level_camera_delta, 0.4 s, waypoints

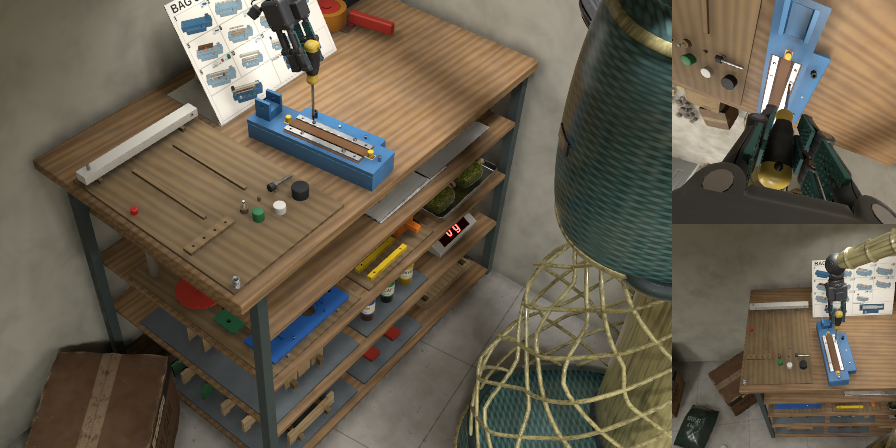R -60 1050 1571, 35 91 -23, 54 0 84, 30. Base. Camera 1276, 0 70 71, 100 0 0

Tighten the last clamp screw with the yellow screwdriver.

R500509501501500500470 B500500500
